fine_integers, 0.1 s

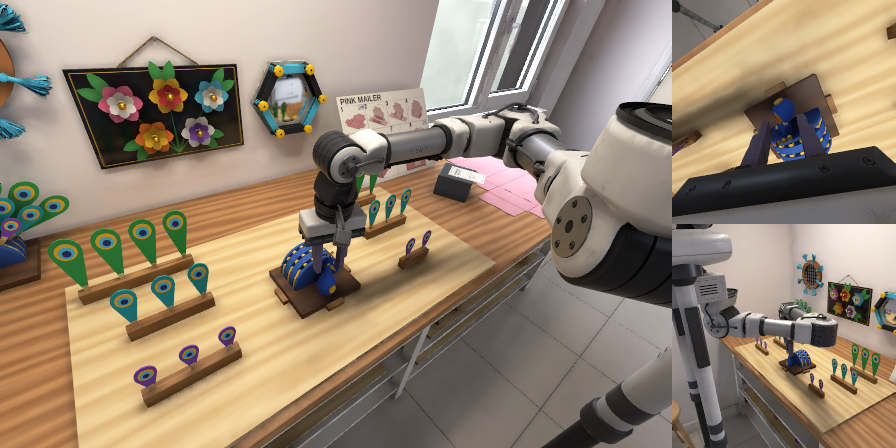R 578 85 105, 1 0 -100, 26 97 0, 36. Base. Camera 235 367 527, 61 -52 -59, -60 -80 8
57770,8459,10467,4079,31090,-45,3583,0,0,0

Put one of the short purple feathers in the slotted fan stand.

57770,8459,11267,4071,31092,-41,3583,-23,-8,1
